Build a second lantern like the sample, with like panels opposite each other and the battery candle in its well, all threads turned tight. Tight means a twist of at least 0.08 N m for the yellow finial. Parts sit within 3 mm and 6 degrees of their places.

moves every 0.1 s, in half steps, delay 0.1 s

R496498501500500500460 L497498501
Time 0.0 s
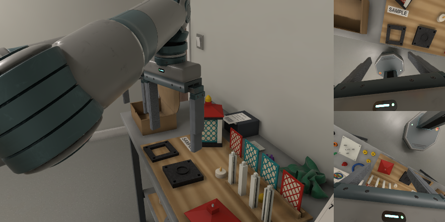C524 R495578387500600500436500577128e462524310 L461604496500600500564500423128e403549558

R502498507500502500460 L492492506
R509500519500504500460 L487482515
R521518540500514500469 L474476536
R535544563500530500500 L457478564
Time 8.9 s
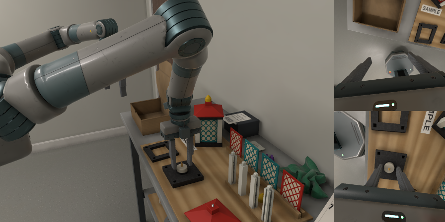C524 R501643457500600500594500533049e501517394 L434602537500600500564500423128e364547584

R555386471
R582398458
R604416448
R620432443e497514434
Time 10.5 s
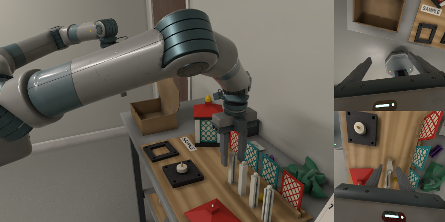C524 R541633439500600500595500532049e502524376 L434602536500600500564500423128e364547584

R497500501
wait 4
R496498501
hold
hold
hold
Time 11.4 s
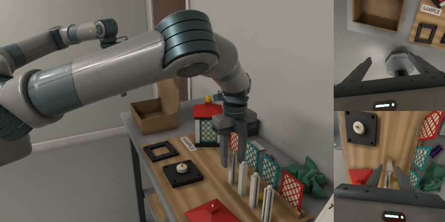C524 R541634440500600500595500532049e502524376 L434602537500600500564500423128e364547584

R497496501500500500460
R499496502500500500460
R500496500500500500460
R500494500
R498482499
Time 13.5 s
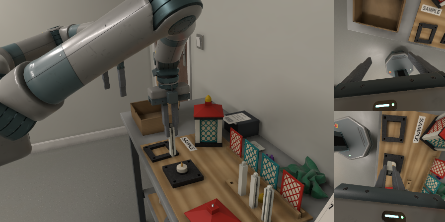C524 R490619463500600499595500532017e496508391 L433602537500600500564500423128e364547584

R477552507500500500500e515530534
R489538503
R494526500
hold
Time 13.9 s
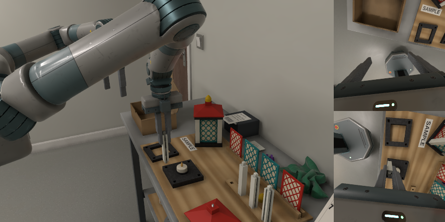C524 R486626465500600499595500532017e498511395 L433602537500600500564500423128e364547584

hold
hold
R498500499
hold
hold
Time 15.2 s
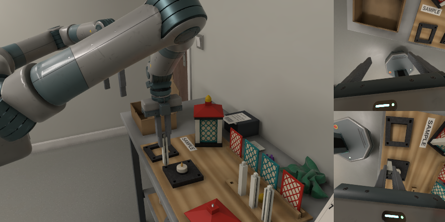C524 R486628465500600499595500532017e498512396 L433602537500600500564500423128e364547584

R498508499
R498510499
R498510499
R498512499
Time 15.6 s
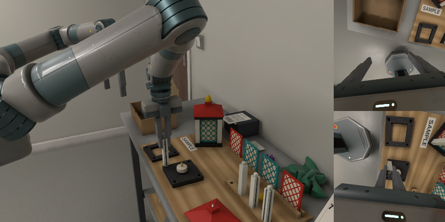C524 R486630465500600499595500532017e499513397 L433602537500600500564500423128e364547584

R498512499
R499512497
R499512497
R499510497
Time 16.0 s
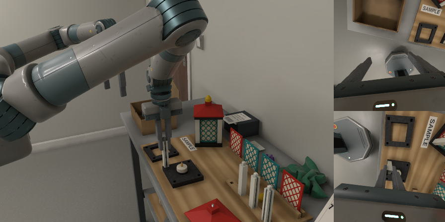C524 R486632465500600499595500532017e499514397 L433602537500600500564500423128e364547584

R498506499
hold
R498498499
hold
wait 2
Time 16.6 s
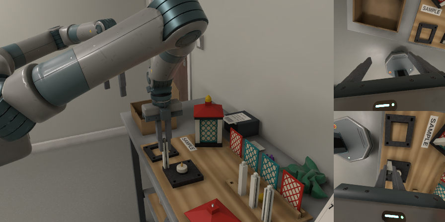C524 R486632465500600499595500532017e499514398 L433602537500600500564500423128e364547584

hold
hold
R498498499500500500519
hold
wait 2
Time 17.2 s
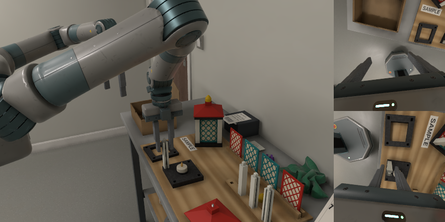C524 R486632465500600499595500532036e499514398 L433602537500600500564500423128e364547584

R498494499
R498478499
R498454499
R498420499
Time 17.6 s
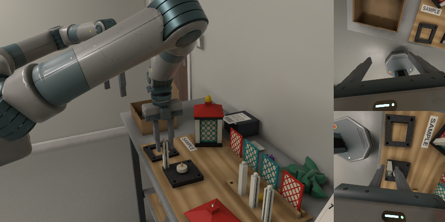C524 R486631465500600499595500532036e499513397 L433602537500600500564500423128e364547584

R504396493
R525388480
R552398462
R581430441e495506408
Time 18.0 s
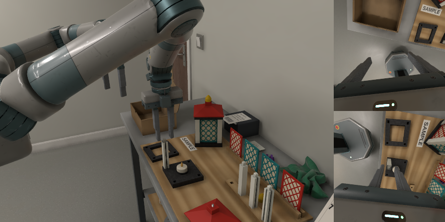C524 R488617464500600500595500532036e495506388 L433602537500600500564500423128e364547584

R605462426
R616486416500500500500
R621498414
R621500414
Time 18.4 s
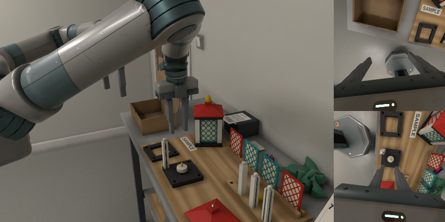C524 R504610453500600500595500532036e495510373 L434602537500600500564500423128e364547584

R621502414
R621500414e505544443
R623502412
R623504412
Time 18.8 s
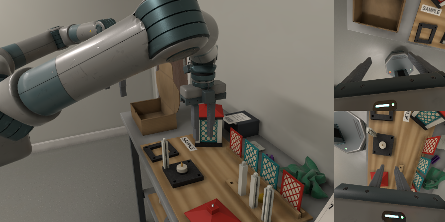C524 R523611441500600500595500532036e496517363 L433602537500600500564500423128e364547584

R618514415
R605536426
R583562442
R552584462
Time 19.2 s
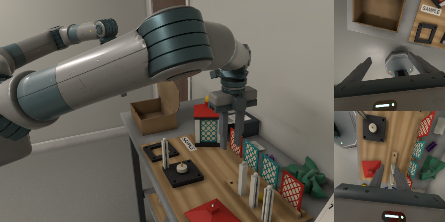C524 R541614429499600500595501532036e497523360 L434602536500600500564500423128e364547584

R527592479
R509586490
R501572498e513518525
R498554499e511510524
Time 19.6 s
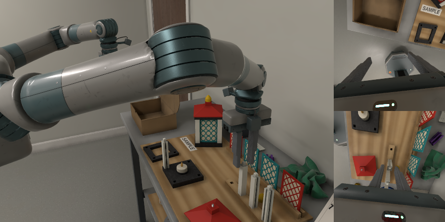C524 R546627425500600500595500532036e500528362 L434602537500600500564500423128e364547584

R497536501
R497520501
hold
R496502499
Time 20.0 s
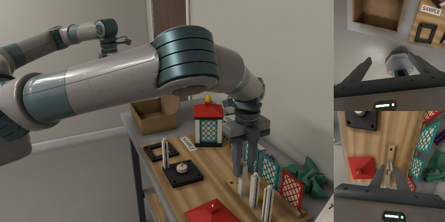C524 R546634425500600500595500532036e501529363 L434602537500600500564500423128e364547584

hold
hold
hold
hold
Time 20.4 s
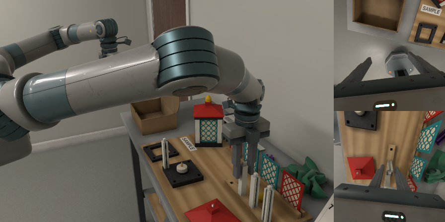C524 R546634425500600500595500532036e500529363 L434602536500600500564500423128e364547584

hold
R497496501
hold
hold
R497496501500500500464
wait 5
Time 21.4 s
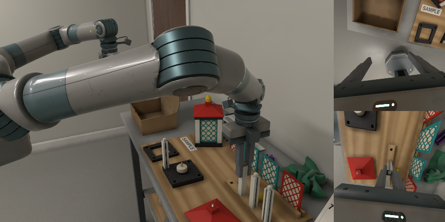C524 R546634426500600500595500532018e501529363 L434602536500600500564500423128e364547584

R497492501
R497476501
R488460505
R458452514
R421454526
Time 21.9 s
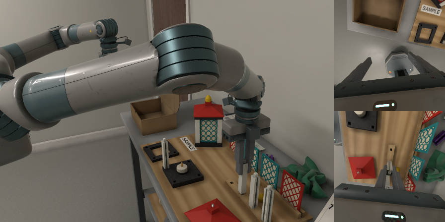C524 R545630426500600500595500532018e500526363 L434602536500600500564500423128e364547584

R388466539
R364478546
R353488549e490468512
R351492550
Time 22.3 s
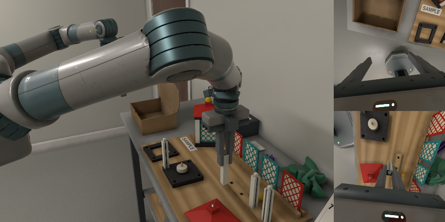C524 R527626432501600500595499532018e497520362 L433602537500600500564500423128e364547584

R352494551
R360494547
R372496542
R391500535
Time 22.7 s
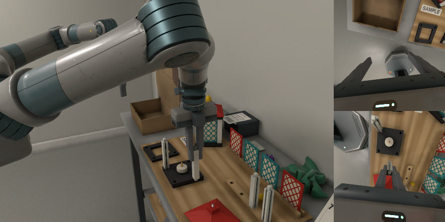C524 R506625439501600499595499532018e496515366 L434602537500600500564500423128e364547584

R413506530
R435512520
R459514512
R477512506
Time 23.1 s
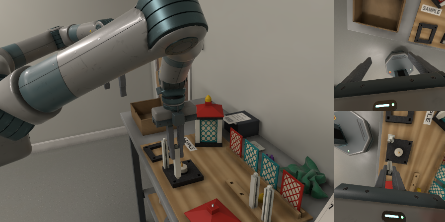C524 R495627443500600500595500532018e496512372 L433602537500600500564500423128e364547584

R489508503500498500500
hold
hold
hold
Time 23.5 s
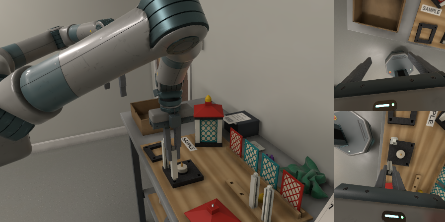C524 R494628443500600500594500533018e496512373 L434602537500600500564500423128e364547584

hold
R498500499
R498502499
R498506499
R497508501
R497510501
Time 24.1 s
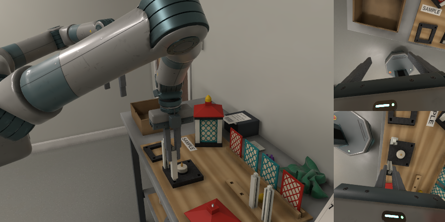C524 R494629443500600500594500533018e497513374 L433602537500600500564500423128e364547584

R498510499
R498510499
R496510499
R496512499
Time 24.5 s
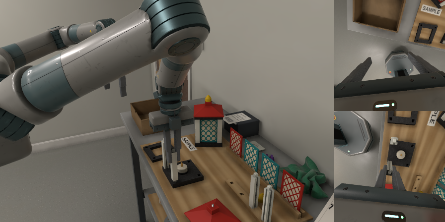C524 R494631443500600500594500533018e497513374 L433602537500600500564500423128e364547584

R496512499e508514507
hold
R498504499
hold
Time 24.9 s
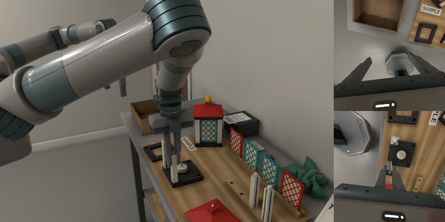C524 R494633443500600500594500533018e498515375 L434602537500600500564500423128e364547584

hold
R498500499500500500519
hold
hold
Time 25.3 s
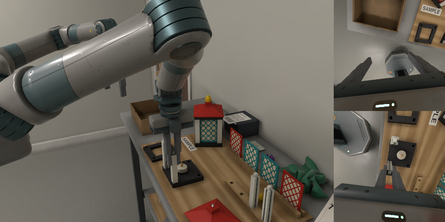C524 R494633443500600500594500533036e498515375 L433602537500600500564500423128e364547584

hold
R498492499
R496476499
R498454499
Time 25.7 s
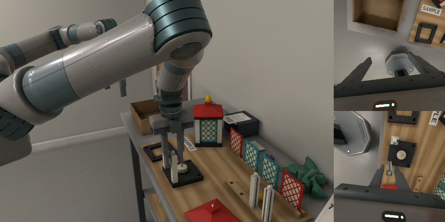C524 R494633443500600500594500533037e498515374 L433602537500600500564500423128e364547584

R498420499
R508400494
R538404478
R569424459
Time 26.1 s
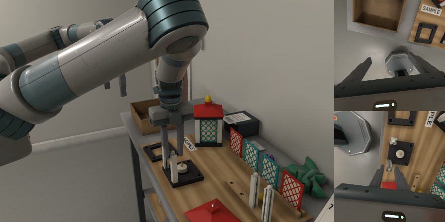C524 R494622443500600500594500533037e494509369 L433602537500600500564500423128e364547584

R600454441e489524427
R618478430e496540432
R626492424e500546439
R629498422
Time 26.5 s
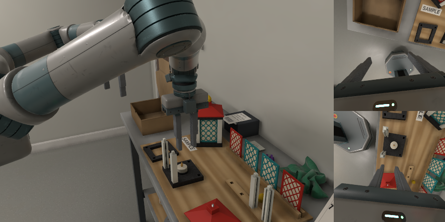C524 R509614435500600500594500533037e492514357 L433602537500600500564500423128e364547584

R629500422
R629500422499502497500
R629500422
R626504424
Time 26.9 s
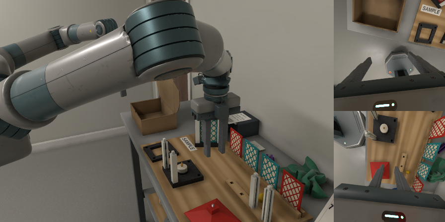C524 R529615424499600500594501533037e493519351 L434602536500600500564500423128e364547584

R619518428
R604538436
R572562455e522544515
R539578474
